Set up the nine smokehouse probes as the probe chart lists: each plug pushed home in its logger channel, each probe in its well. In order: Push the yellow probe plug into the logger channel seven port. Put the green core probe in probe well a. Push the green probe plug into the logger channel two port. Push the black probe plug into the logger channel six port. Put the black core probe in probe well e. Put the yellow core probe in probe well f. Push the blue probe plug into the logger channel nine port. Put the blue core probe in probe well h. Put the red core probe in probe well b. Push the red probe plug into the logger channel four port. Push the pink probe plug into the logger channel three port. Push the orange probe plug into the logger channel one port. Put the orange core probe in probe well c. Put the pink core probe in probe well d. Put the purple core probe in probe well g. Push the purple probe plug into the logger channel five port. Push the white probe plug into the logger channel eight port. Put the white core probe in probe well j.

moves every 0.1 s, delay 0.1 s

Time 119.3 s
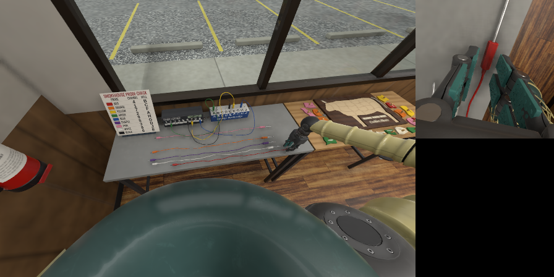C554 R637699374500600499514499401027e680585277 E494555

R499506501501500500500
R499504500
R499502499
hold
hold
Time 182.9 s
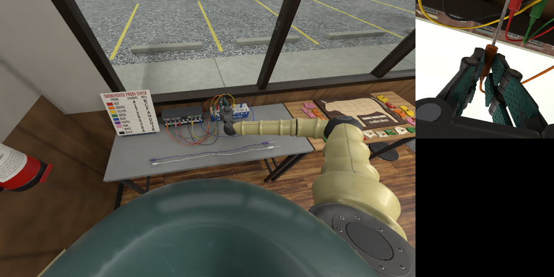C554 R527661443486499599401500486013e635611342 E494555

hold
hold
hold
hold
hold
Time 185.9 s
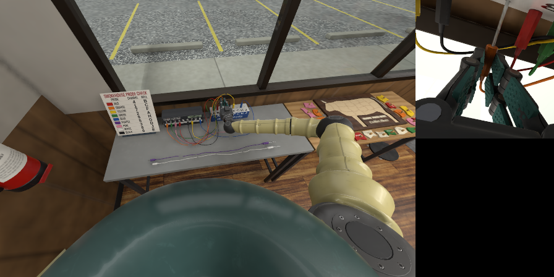C554 R529671451486500599401500486013e631615344 E494555

R500525499
R500524499
R500520499
R500511499
R500505499
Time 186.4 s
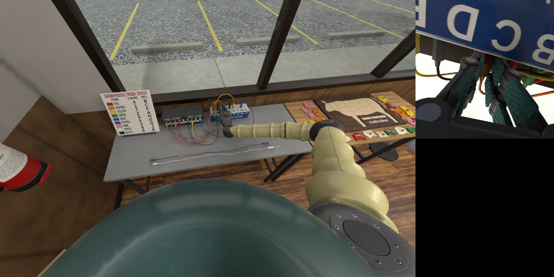C554 R529680451486499599401500486013e628619344 E494555

hold
hold
R500502499
R500500499499500500510
R500500499499500500506
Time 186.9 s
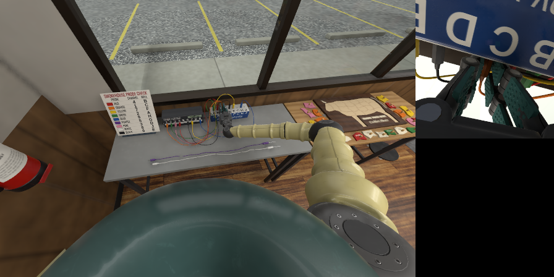C554 R529680451486500599401500486013e628619344 E494555

hold
hold
hold
R500499500
hold
hold
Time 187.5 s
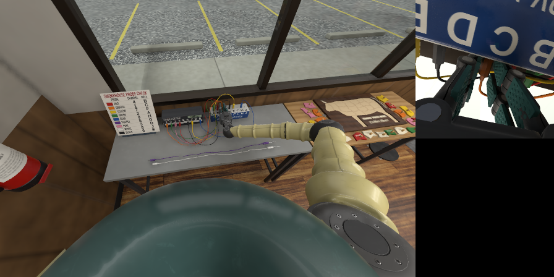C554 R529680451486500599401500486019e628619344 E494555

hold
R506489478
R513480455e531492479
R517481445
R517488447
R516493457499500506500
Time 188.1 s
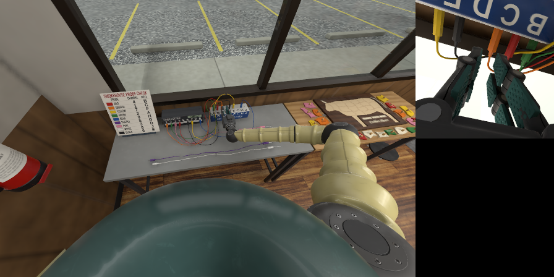C554 R534673433486501599401500486019e641615335 E494555

R516496466496500512500
R516498475494499519500
R515499483492499525500e520499477
R513498488491500527500e519500477
R513495490491500527500
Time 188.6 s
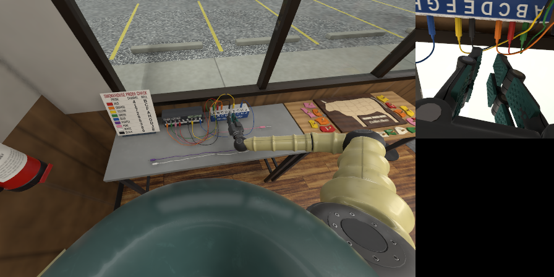C554 R542672418485507599406467488019e653613322 E494555

R515490492491499527500
R517486494492499528500
R517485496494500528500
R517485497496501528500
R517486499497502528500e513497480
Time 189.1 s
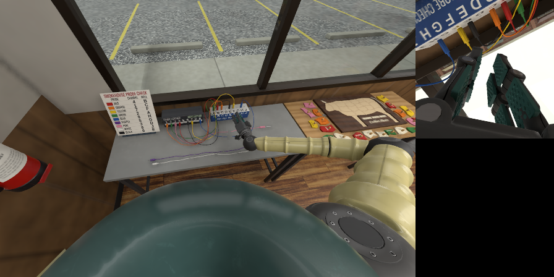C554 R551665414480511597436423495019e662608311 E494555

R518487500499501528500e511500480
R517488501502497528500
R517488502505493526500
R516489503508489522500
R516490503511485517500
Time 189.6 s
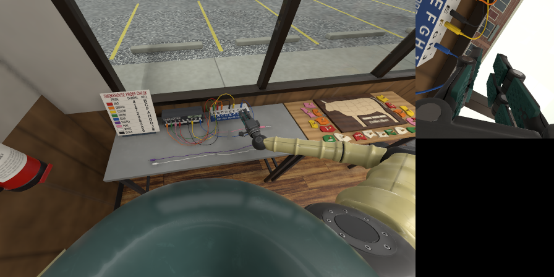C554 R560659415472497596481402491019e668606301 E494555

R515492502513481508500e506489494
R515494501515479500500e503482504
R514494502515479493500e503480505
R515495502514480486500e504480502
R516496502513482482500e504482500
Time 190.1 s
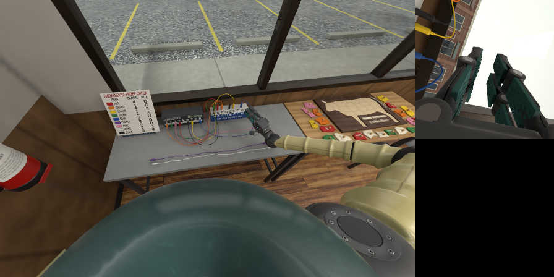C554 R569655416441475577493407465019e670598300 E494555

R516497502513483480500
R516500502512483479500
R516501503511483478500
R516503503510485476500
R516504503509486475500
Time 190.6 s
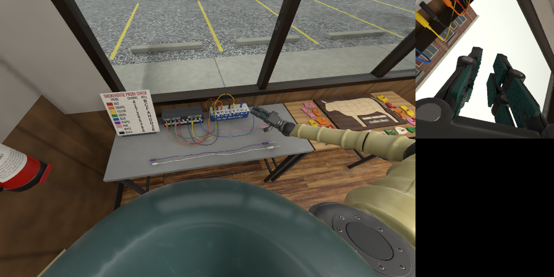C554 R578655417414489550476423441019e672589301 E494555

R517506503508486474500
R517507504508486474500
R517509505507487474500
R517511505507487474500
R516514504506487474500e495484512
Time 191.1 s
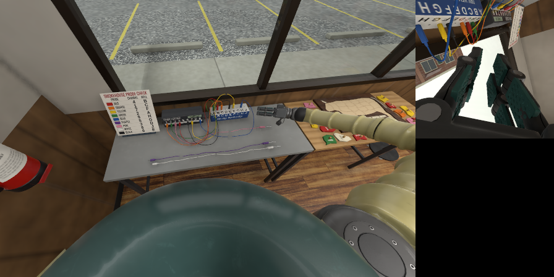C554 R588660419408526528462447424019e671579305 E494555

R515517505505487473500e493485515
R513518506505488473500
R511518505504488473500
R510517504504487472500
R509516505504487473540
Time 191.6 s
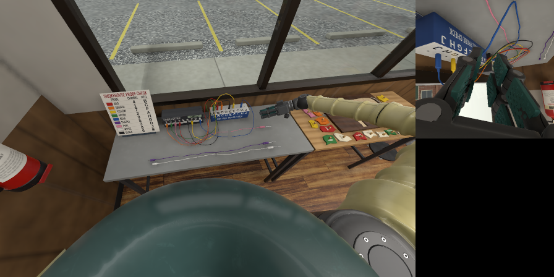C554 R596669421426566513461473412019e666570314 E494555

R508516504504486473540e483477525
R507517503503485473540e480479528
R505518502502484474537
R503518501502484474500
R502518501502484474500
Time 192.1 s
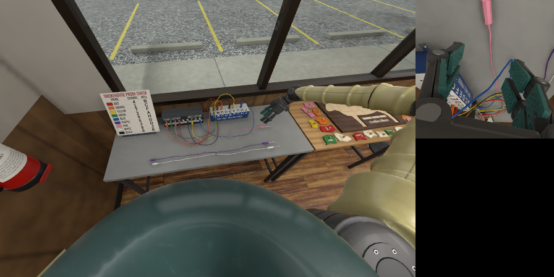C554 R601679423462592502478493403072e656559328 E494555

R501518500502485474500e465476535
R500521500501487478500e466483532
R499523499501490483500e470492528
R499517499500494490500e480496518
R499507499500497496500
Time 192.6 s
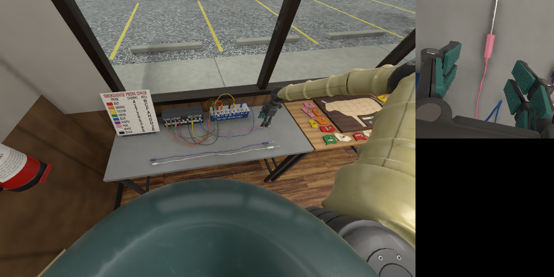C554 R602690423498600500499500400072e642552342 E494555

hold
hold
hold
hold
R500508498500496500460
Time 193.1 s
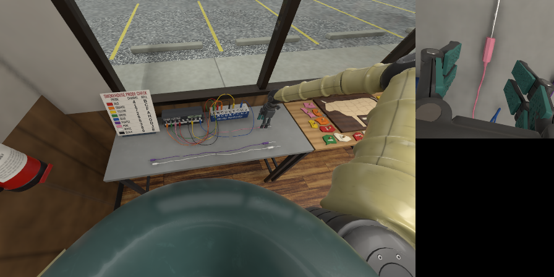C554 R602691423500600500501500400072e641552343 E494555

R501517497500493500460
R501520498500494499460
R500518500500498500471
R499514499500500500500e498512504
R499510499
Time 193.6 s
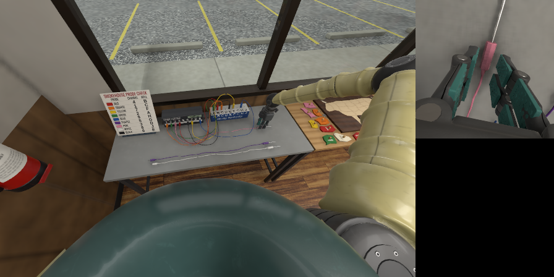C554 R603700422500600499508499400027e639557345 E494555

R500506499
R500504500
hold
hold
hold
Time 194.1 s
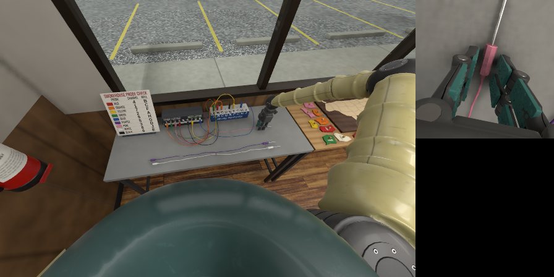C554 R603702423500600500508500400027e639558346 E494555

R500502500500500500490
R500502500500500500490
R500502499500500500477
hold
R500502500
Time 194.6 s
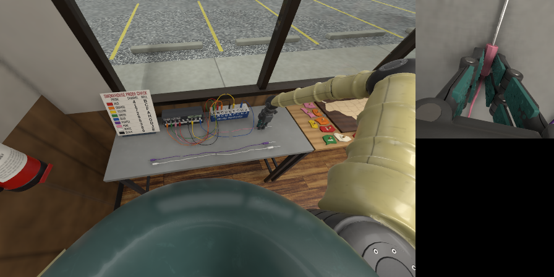C554 R603702422500600500508500400013e639558346 E494555

hold
hold
hold
R496483499500501506500
R492465499500502513500e528495474
R489457499499504520500e537504465
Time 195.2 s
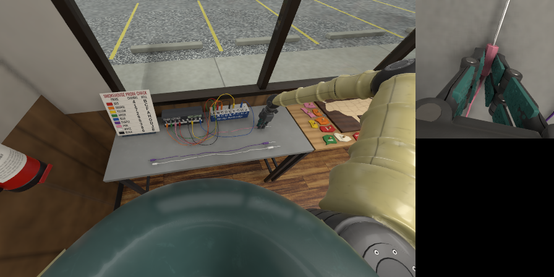C554 R601695422492600500506501400013e644557340 E494555

R488460498499505526500e539517462
R486463500500505529500e536520462
R484466501500505529500e530524466
R481467501501506529500
R480469500501507530500
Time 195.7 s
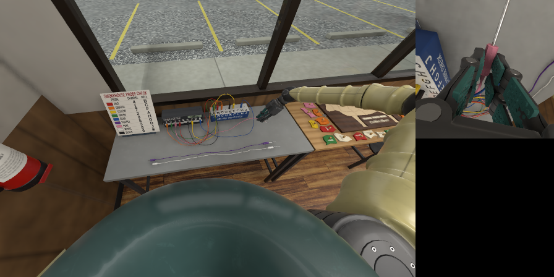C554 R593677422446584503496501400013e660566323 E494555

R480470500502507530500
R479472500503508529500
R478475500504508529500
R476476501504508529500
R476477501503509529500e507530484
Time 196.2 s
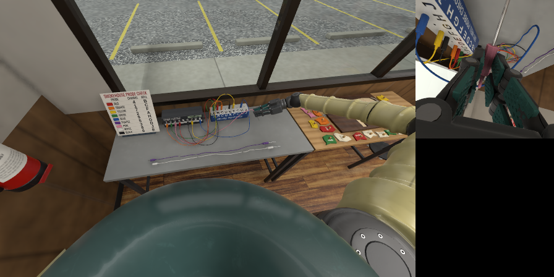C554 R581663423413546517482501402013e666578313 E494555

R476478501503511528500
R478479500503512528500
R478479500502513528500
R478481501502513527500
R477482501502513527500
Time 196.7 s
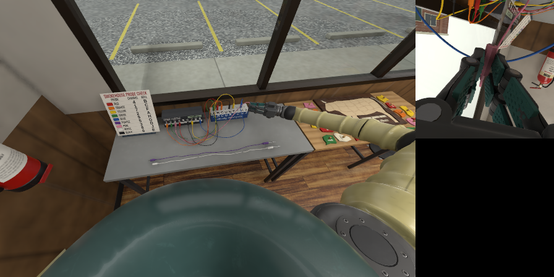C554 R569652424407500537463491408013e668593307 E494555

R478482501501515526500
R478483501500517525500
R478485500499518524500
R478487501498519523500
R479489501496520522500e488538498
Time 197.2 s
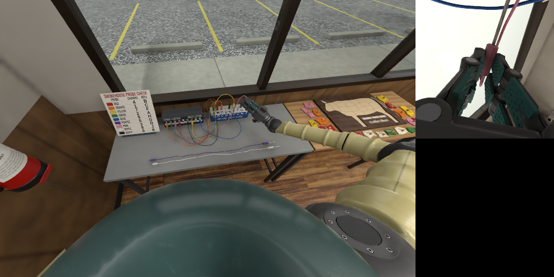C554 R558644425431464563445470422013e665608306 E494555

R479490501495521520500
R479491501493523517500
R478492503490524512500
R478494504489522504500
R478496505488520495500
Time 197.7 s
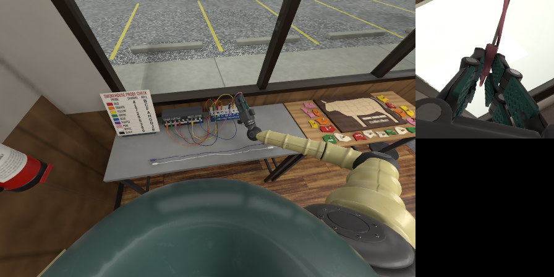C554 R547640426471462588429447453013e657625308 E494555

R478499506488517486500
R478501509489514480500
R479509513490509476500
R482519516491506473500
R487529519492504472500e487497520
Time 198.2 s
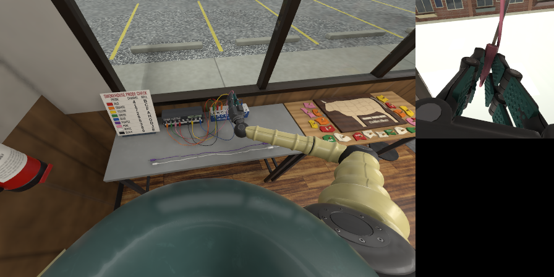C554 R537644432483487598406473480013e649625319 E494555

R492536522492504474500e485500519
R494540525494503481500e481506518
R495538526497502489500
R496525516
R499509505499500499500
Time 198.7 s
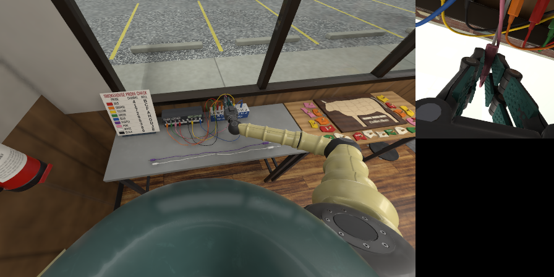C554 R534662444486499599401500486013e641628327 E494555

hold
hold
hold
hold
hold
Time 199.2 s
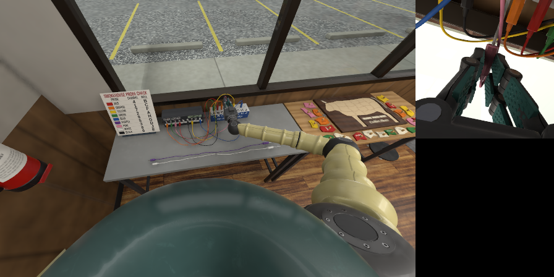C554 R534662444486500599401500486013e641628327 E494555

hold
R504503508
R507506517
R505505519
R502503514
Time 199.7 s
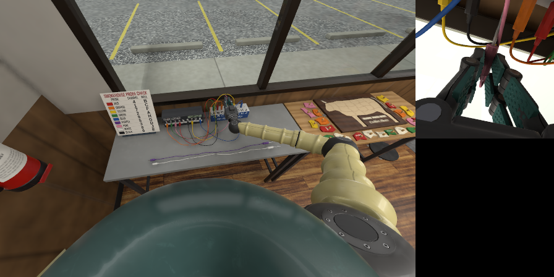C554 R536664450486500599401500486013e640628329 E494555

R500502508
hold
R499503500
R500505500
R500506500e498506498
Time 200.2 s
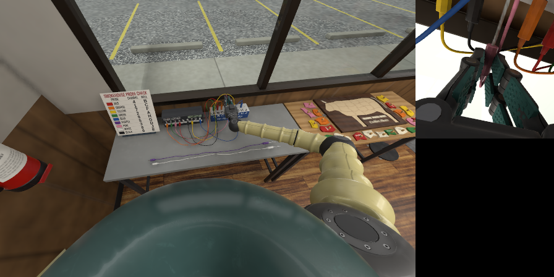C554 R536666452486500599401500486013e638628330 E494555

R499505500
hold
hold
hold
R500511499
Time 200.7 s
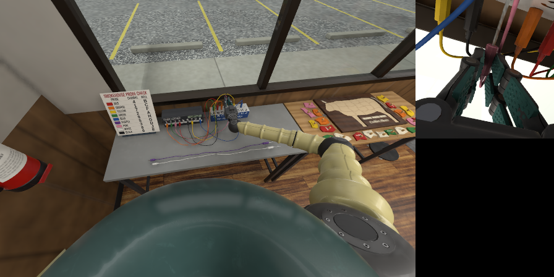C554 R536667452486500599401500486013e638629329 E494555

R500521499
R500526500
R500525500
R500523500e494511497
R500520500
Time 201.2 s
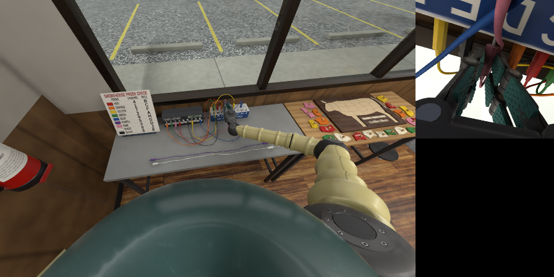C554 R536678453486499599401500486013e635634329 E494555

hold
R500505499
hold
hold
R500502499
R500500500499500500510
